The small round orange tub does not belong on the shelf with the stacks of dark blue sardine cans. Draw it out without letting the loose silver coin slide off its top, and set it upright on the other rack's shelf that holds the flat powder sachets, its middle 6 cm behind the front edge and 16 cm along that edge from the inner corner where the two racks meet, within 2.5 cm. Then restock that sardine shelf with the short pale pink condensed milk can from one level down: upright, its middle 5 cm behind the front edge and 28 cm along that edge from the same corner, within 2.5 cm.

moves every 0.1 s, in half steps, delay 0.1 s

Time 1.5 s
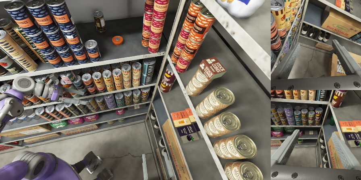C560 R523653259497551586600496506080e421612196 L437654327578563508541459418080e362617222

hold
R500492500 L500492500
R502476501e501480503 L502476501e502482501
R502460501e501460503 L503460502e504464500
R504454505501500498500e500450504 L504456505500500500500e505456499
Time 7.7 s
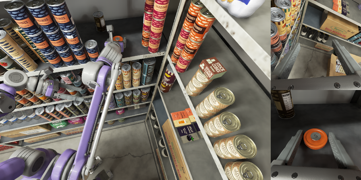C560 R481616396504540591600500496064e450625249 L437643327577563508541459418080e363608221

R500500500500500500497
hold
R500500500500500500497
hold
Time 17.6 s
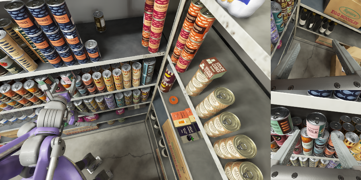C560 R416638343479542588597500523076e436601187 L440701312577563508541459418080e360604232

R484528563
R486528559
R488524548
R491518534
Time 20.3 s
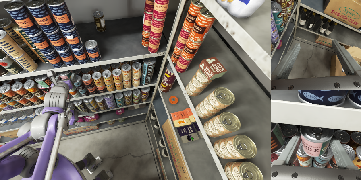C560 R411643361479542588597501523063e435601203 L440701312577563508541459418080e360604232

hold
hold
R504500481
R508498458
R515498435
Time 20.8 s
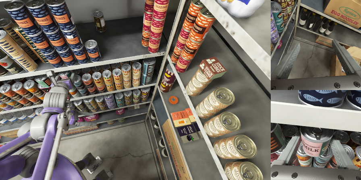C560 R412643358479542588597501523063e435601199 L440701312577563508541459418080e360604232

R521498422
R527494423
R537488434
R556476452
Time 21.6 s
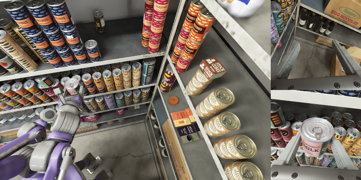C560 R433634337478542588597501524063e432602180 L440701312577563508541459418080e360604232

R588450517500498500500
R588450517500498500500
R589450515
R589450515501498498500
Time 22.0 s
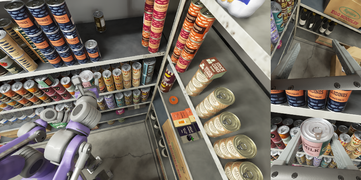C560 R453623340476543587596500526063e432601190 L440701312577563508541459418080e360604232

R587450519
R584452527502498501500
R576456536
R558462551
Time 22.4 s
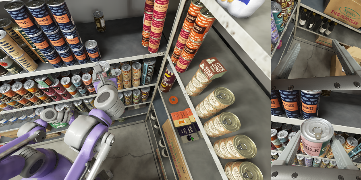C560 R470613344475542587596500528063e436601200 L440701312577563508541459418080e360604232

R539470563
R516482575
R495492579
R483498576
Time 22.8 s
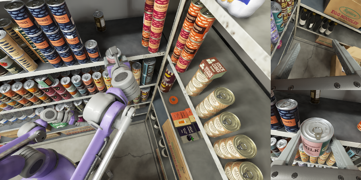C560 R479607360474542587596500528063e447608221 L441701312577563508541459418080e360604232

R481500568
R483504555
R487510546
R491518532
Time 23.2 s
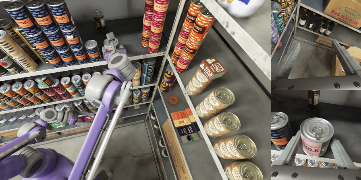C560 R475608374474542587596500528063e450614233 L440701312577563508541459418080e360604232

R494524518
R497522505
R500516500
hold
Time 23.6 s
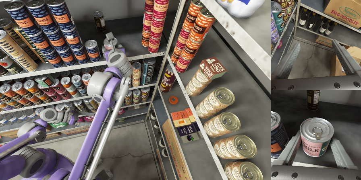C560 R474613378475542587596500528063e450614233 L440701312577563508541459418080e360604232

hold
R500502500500498500510
hold
hold
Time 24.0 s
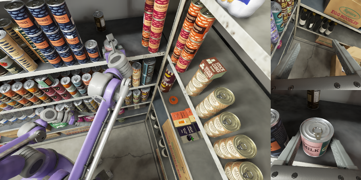C560 R474613378474542587596500529070e450614233 L440701312577563508541459418080e360604232

hold
R499498497
R503494488
R507488476
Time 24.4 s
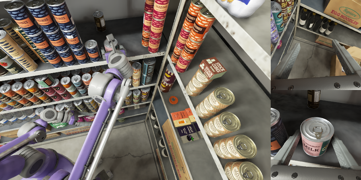C560 R474613377474542587596500529073e450614233 L440701312577563508541459418080e360604232

R512482460
R516474446
R520468435
R522464427
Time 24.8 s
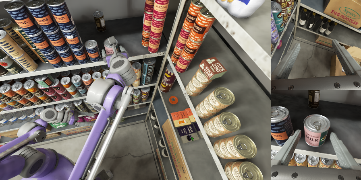C560 R478607365474542587596500529073e448609224 L440701312577563508541459418080e360604232

R521466429
R519470437
R513476450
R510482467
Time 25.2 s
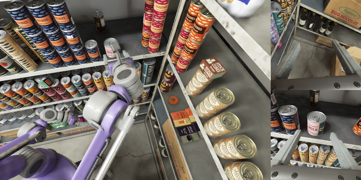C560 R482601351474542587596500529073e446606216 L440701312577563508541459418080e360604232

R505490484
hold
R500500500
hold
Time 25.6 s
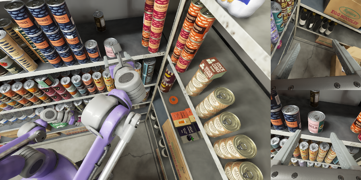C560 R482599349474542587596500529073e446605215 L440701312577563508541459418080e360604232

hold
hold
hold
hold
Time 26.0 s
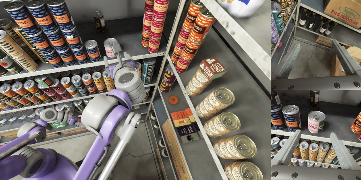C560 R482599349474542587596500529073e446605214 L440701312577563508541459418080e360604232

hold
hold
hold
hold
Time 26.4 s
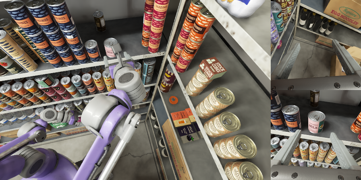C560 R482599349474542587596500529073e446605214 L440701312577563508541459418080e360604232

done
